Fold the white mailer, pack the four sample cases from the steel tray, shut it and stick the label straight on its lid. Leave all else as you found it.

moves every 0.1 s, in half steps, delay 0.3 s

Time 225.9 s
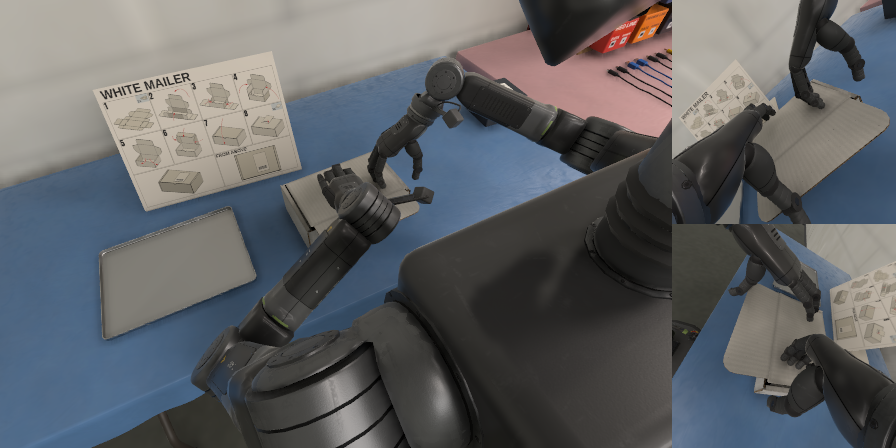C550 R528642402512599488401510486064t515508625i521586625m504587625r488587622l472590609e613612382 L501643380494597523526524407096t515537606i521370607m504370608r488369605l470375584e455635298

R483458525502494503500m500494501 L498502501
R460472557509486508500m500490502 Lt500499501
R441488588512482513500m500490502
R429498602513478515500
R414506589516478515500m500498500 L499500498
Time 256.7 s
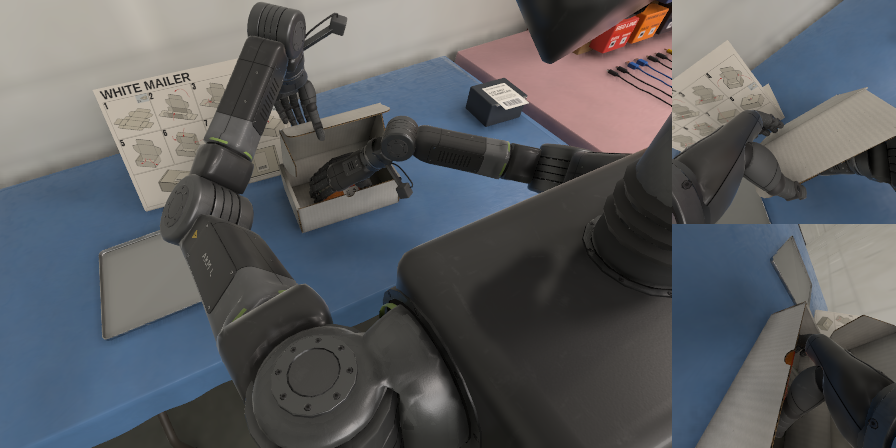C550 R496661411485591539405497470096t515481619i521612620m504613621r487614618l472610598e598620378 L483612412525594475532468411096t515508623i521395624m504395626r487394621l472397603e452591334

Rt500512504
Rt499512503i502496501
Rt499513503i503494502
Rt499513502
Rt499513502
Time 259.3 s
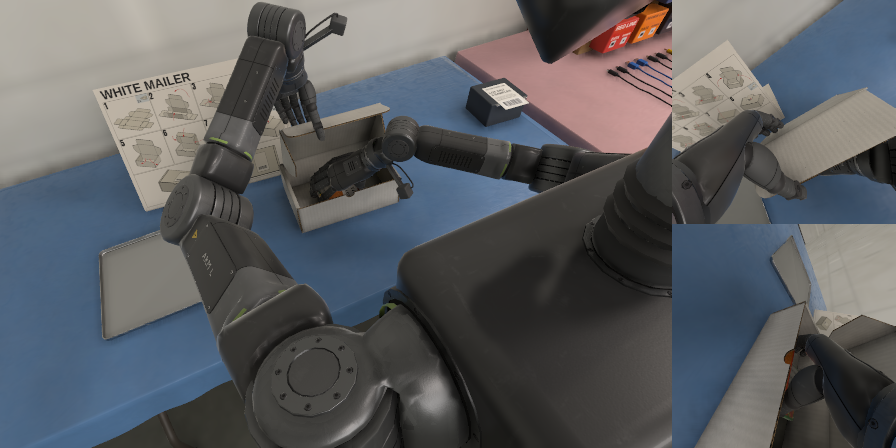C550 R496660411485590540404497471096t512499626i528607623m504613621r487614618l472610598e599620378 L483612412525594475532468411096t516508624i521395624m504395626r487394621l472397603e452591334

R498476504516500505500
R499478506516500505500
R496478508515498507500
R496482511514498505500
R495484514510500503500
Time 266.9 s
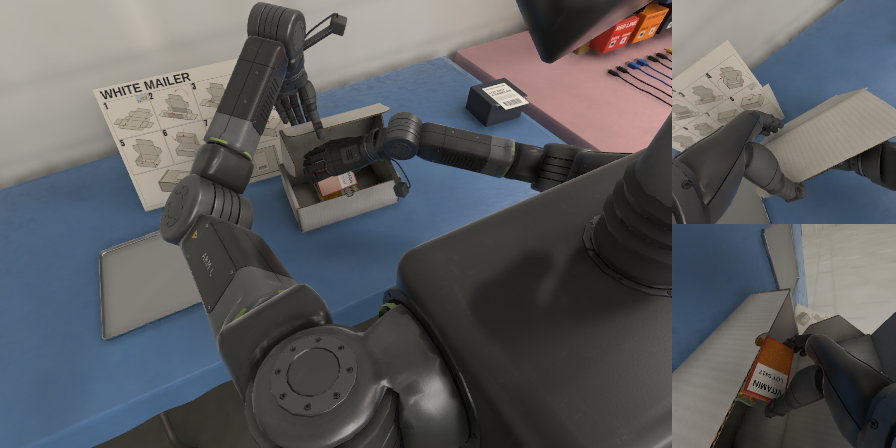C550 R492650421477574563405496470096t513499626i529607623m504613621r487614618l472610598e600620378 L483612412525594475532468411096t516507623i521395624m504395626r487394621l472397603e452591334

R497506510507500502500
R498514501
R501520502
R498518504
R498516507
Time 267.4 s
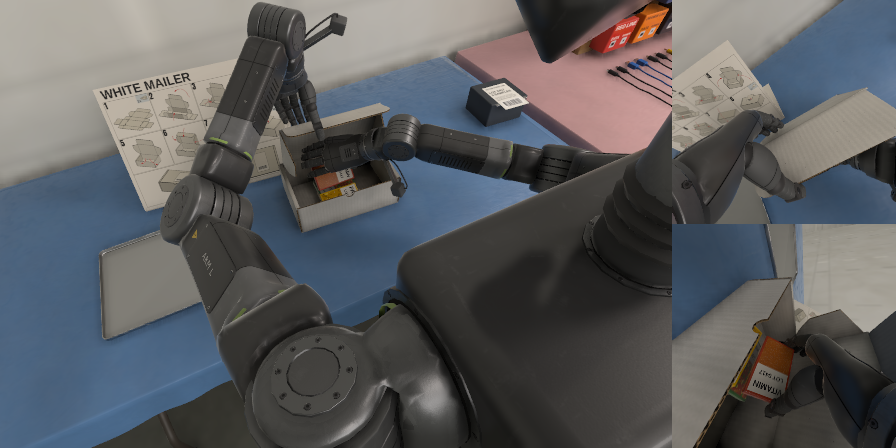C550 R491650425475568569405495470096t513499626i529607623m504613621r487614618l472610598e599621378 L483612412525594475532468411096t515506623i521395624m504395626r487394621l472397603e452591334

R496514508
R497514510 Lt500500501
R497516510 Lt501500501
R498518507
R498518504
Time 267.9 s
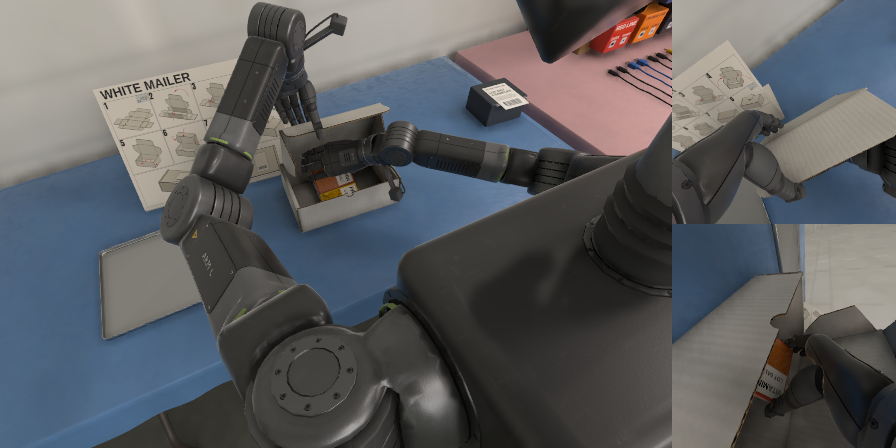C550 R490655427475568569405495470096t513499626i528607623m504613621r487614618l472610598e598622377 L483612412525594475532468411096t515506623i521395624m504395626r487394621l472397603e452591334

R500516500
R500512497 Lt500499499
R504506492499500498500
R506504488498500497500 Lt500499500
R507504485496500498500
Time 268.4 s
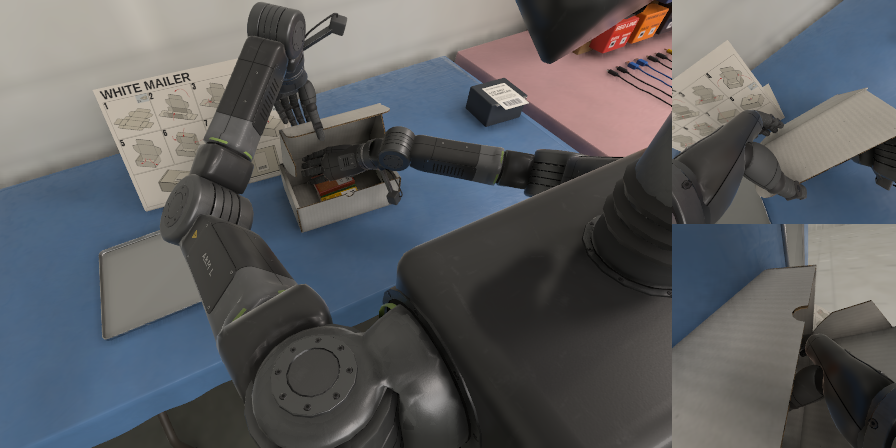C550 R490659428475568568405495470096t513500626i528607623m504613621r487614618l472610598e597622377 L483612412525594475532468411096t516508624i521395624m504395626r487394621l472397603e452591334

R507502485496500498500 Lt500502500
R504502489
hold
Lt500499500
Lt500498501
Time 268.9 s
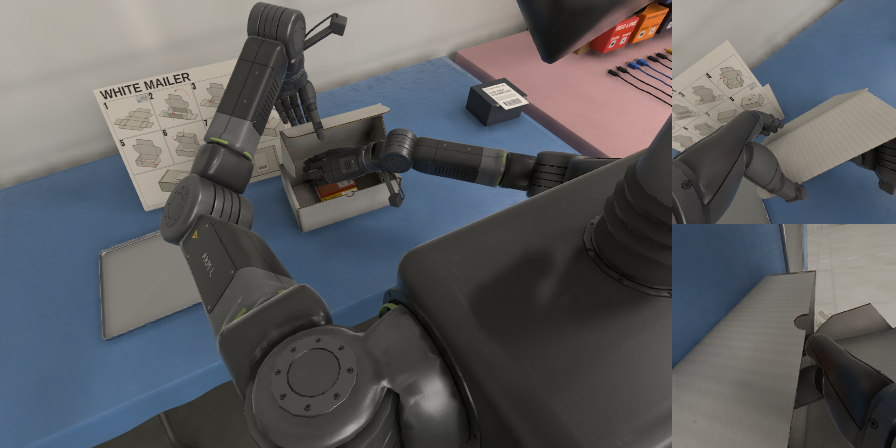C550 R491660426475570567405495470096t513500626i527607623m504613621r487614618l472610598e598623376 L483612412525594475532468411096t516509623i521395624m504395626r487394621l472397603e452591334

Rt501508501i501495502
Rt500503501i500498501
Rt500499500i500500499 Lt500498500
Rt500498500i500500499m500502499r500502499l500501499 Lt500497500
Rt501498500i501501499m500503498r500503498l500502498
Rt501498500i501502499m500504498r500504498l500504497
Rt501493498i500506497m500505497r500505496l500504497
Rt502483493i497507496m500503498r500503498
Rt502485494i496505498m500499500r500500499l499500500
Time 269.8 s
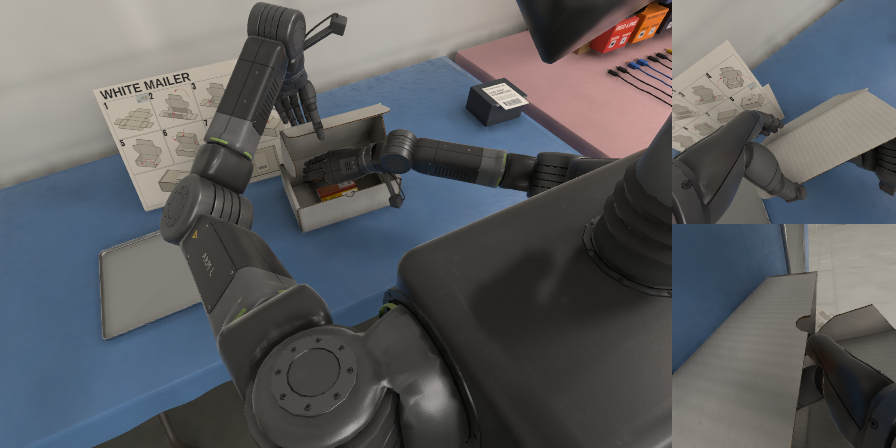C550 R491660426475571566405495470096t512498625i526610621m504615620r487615617l472610599e598623376 L483612412525594475532468411096t516508623i521395624m504395626r487394621l472397603e452591334

Ri496500500m500497502r500498502l500499501 Lt499498501
Ri498497502m500496503r500496503
Rm500497502r500496503l500499501
hold
hold
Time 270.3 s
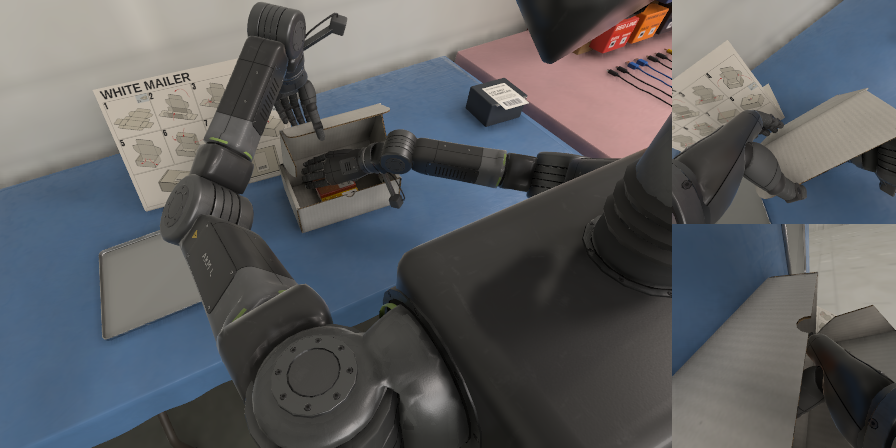C550 R491661425476571567405496470096t514482619i522616618m504617619r487618614l471613596e598623376 L483612412525594475532468411096t516508623i521395624m504395626r487394621l472397603e452591334

R502494496m500499500
R507478485499500498500 Lt500499500
R510464473496500498500
R511454462492500496500
R514456455486500495500
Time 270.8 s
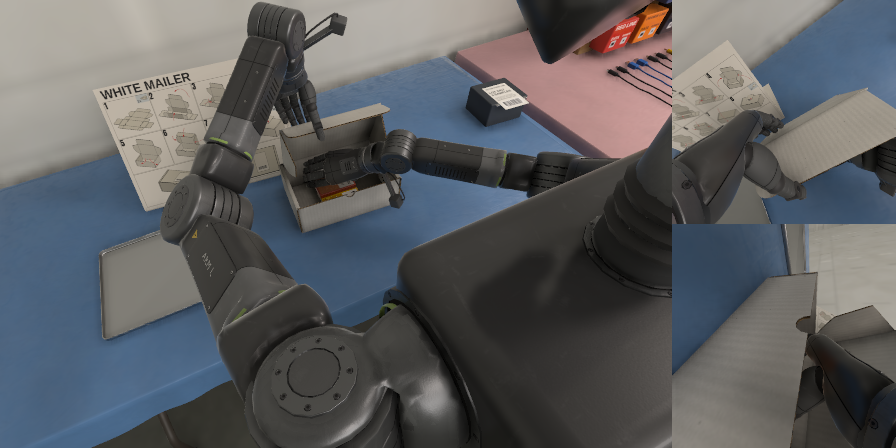C550 R491660425476571567405495470096t515481619i522613620m504614621r487614617l471612597e598623376 L483612412525594475532468411096t515508624i521395624m504395626r487394621l472397603e452591334

R514454452484500495500
R514460452481500494500
R513468453480500493500
R510478456477500492500
R508480457477500492500
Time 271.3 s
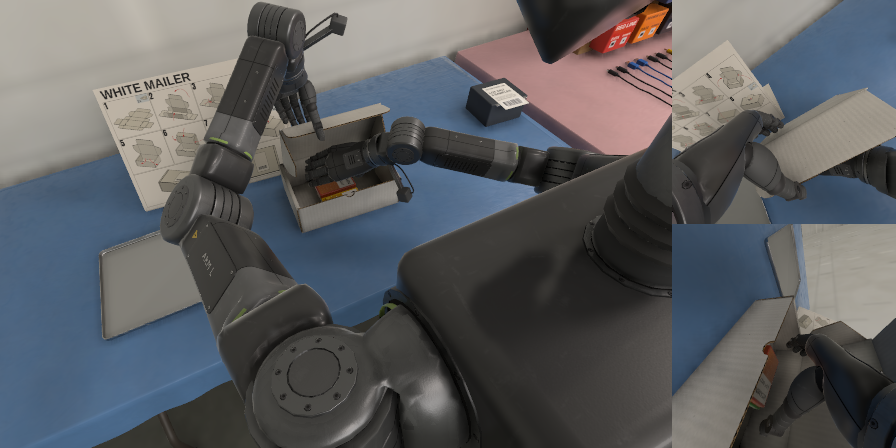C550 R494650416478577560405496470096t515481619i522613620m504614621r487614617l471612597e602621377 L483612412525594475532468411096t515508623i521395624m504395626r487394621l472397603e452591334

R506482461480500493500
R504488475
R500494490496500498500
R500498497
hold
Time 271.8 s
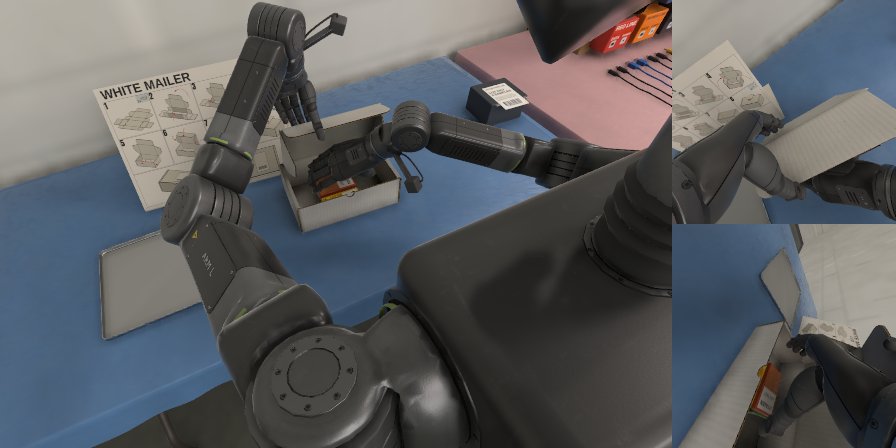C550 R497645404483588545404497471096t515481619i522613620m504614621r487614617l471612597e602618379 L483612412525594475532468411096t515508623i521395624m504395626r487394621l472397603e452591334

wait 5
Lt501500500
hold
hold
hold
Lt500499500
hold
hold
hold
hold
Lt500499500
hold
hold
hold
Lt499499501
hold
hold
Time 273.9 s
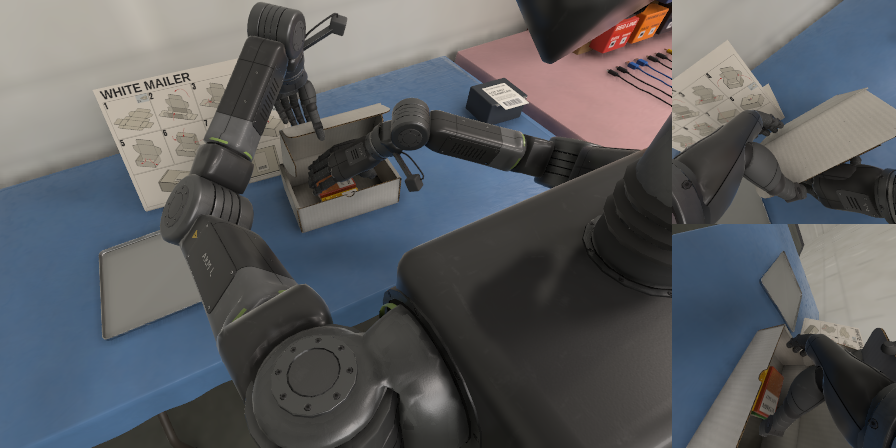C550 R497644403484589543404497471096t515481619i522613620m504614621r487614617l471612597e602618379 L483612412525594475532468411096t516508623i521395624m504395626r487394621l472397603e452591334

R498518511498504501500 Lt500498500
R498538524496508501500 Lt500499500
R499548528496508501500
R497546527496508501500
R497542520494504499500 Lt500499500
R495538514493502498500
R496536511490500497500
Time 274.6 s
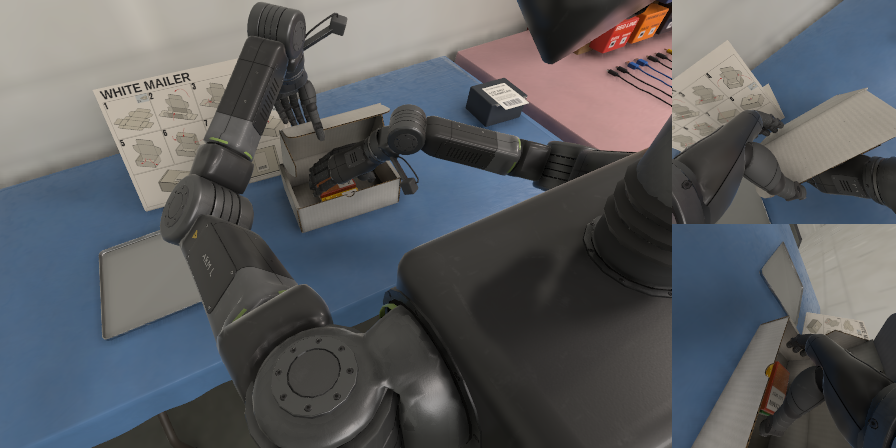C550 R497651407486590541403496475096t515481619i522613620m504614621r487614617l471612597e601620378 L483612412525594475532468411096t515508623i521395624m504395626r487394621l472397603e452591334

R497536510490500497500
R499520506493500498500
R498506501
Lt501499500
hold
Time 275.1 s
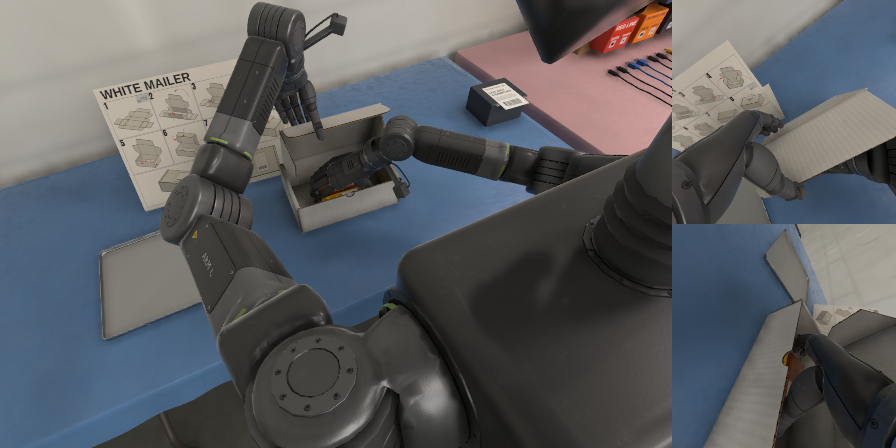C550 R496662411488593535403497477096t515481619i522613620m504614621r487614617l471612597e597621377 L483612412525594475532468411096t515508623i521395624m504395626r487394621l472397603e452591334

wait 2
Rt500503501i500494502
Rt501510504i501494502
Rt501504502i502494502
Rt502508503i503496501
Rt501511503i503497501
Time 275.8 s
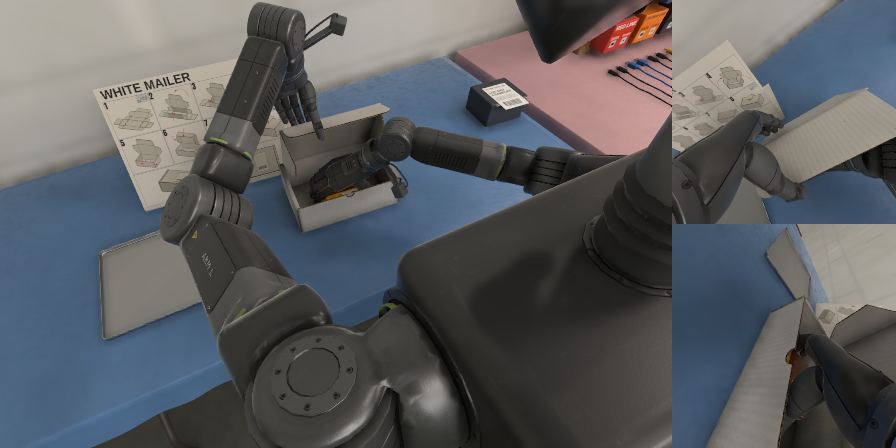C550 R496663412489593534403497477096t515481619i522612620m504614621r487614617l471612597e597621377 L483612412525594475532468411096t516508623i521395624m504395626r487394621l472397603e452591334

Rt500511503i502497501
Rt500511503 Lt499500500
Rt501511502i500498501
Rt500511502
Rt500511502i500497501 Lt500499500
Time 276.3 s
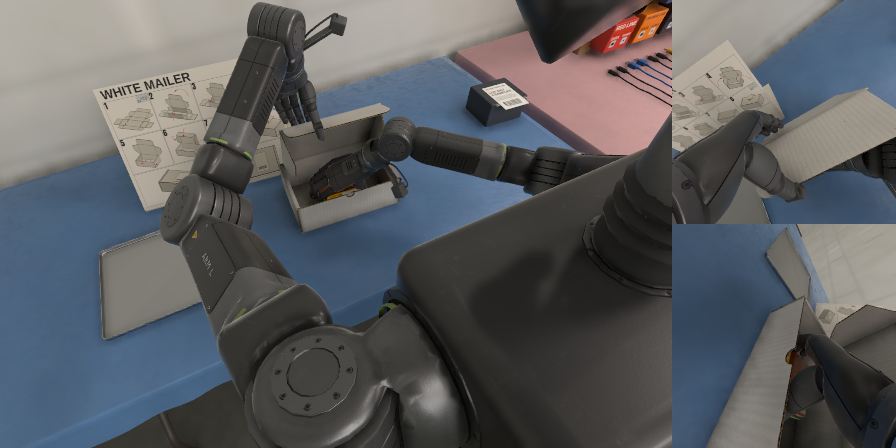C550 R496663412489593534403497477096t516495624i525605623m504614621r487614617l471612597e597621377 L483612412525594475532468411096t516507623i521395624m504395626r487394621l472397603e452591334

Rt499511501
Rt499511501
Rt499512501
hold
R500494497504500502500
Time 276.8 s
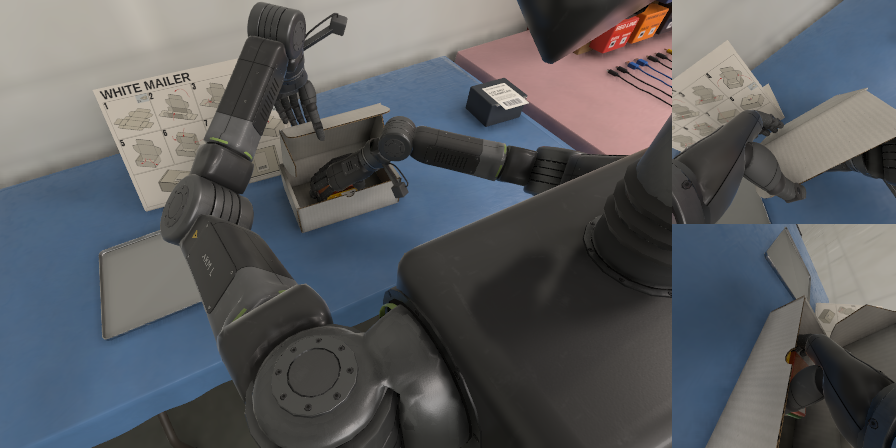C550 R496663412489593534403497477095t515501626i526607622m504614621r487614617l471612597e597621377 L483612412525594475532468411096t515507623i521395624m504395626r487394621l472397603e452591334

R502488496508500504500
R502484496511500504500
R500482497511500504500
R499478498514500505500
R500472503519500506500 Lt501500500
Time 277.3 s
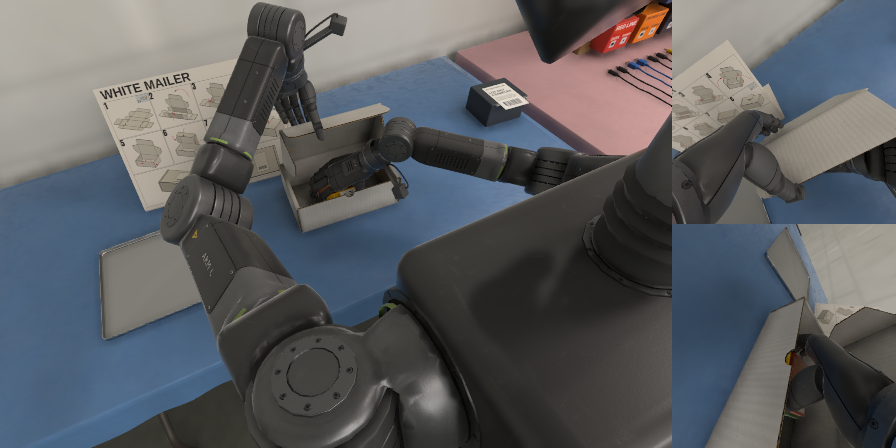C550 R496662411488592536403497477093t514503626i526609622m504614621r487614617l471612597e598622377 L483612412525594475532468411096t515508623i521395624m504395626r487394621l472397603e452591334

R499468506522500506500
R499466508522500509500
R496466511522500509500
R493468515520500507500
R493474520516500505500
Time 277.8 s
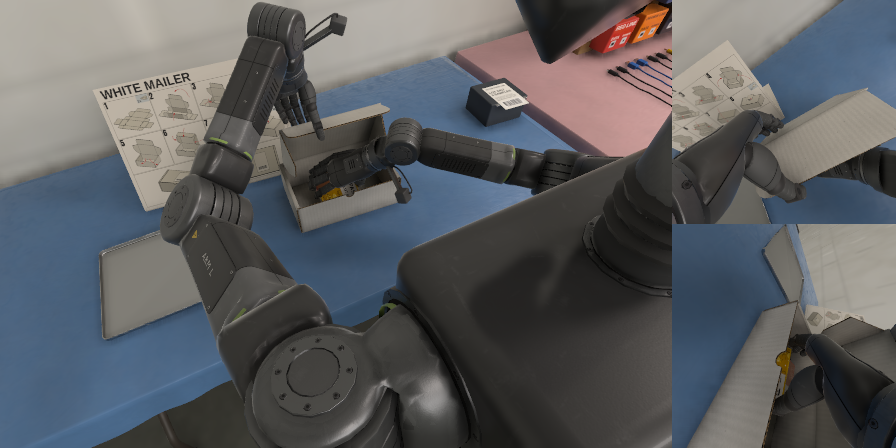C550 R496656413484586549403495476093t514504626i526609622m504614621r487614617l471612597e601622376 L483612412525594475532468411096t516508623i521395624m504395626r487394621l472397603e452591334

R492482523514498505500
R492486523514500505500 Lt500499500
R492488523514500505500
R495490516510500503500
R498494507
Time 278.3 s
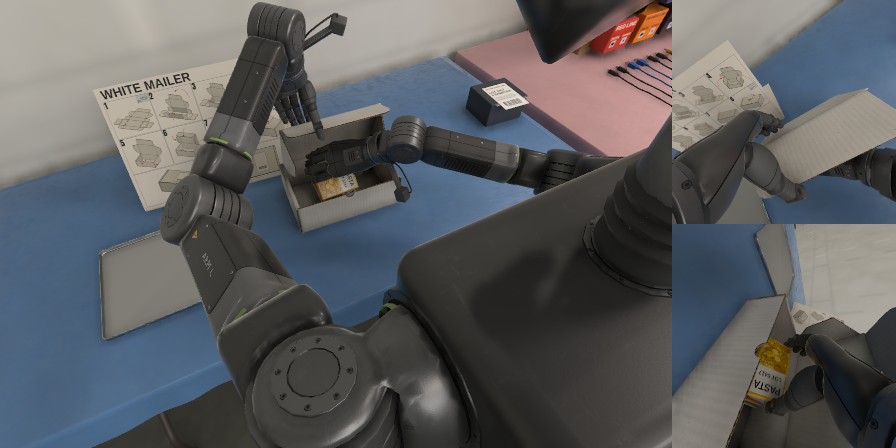C550 R494649418478575562403493475093t514504626i526609622m504614621r487614617l471612597e601622376 L483612412525594475532468411096t516508623i521395624m504395626r487394621l472397603e452591334

hold
Lt499500500
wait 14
Lt500499500
hold
hold
hold
hold
hold
Lt501500501
hold
hold
hold
hold
hold
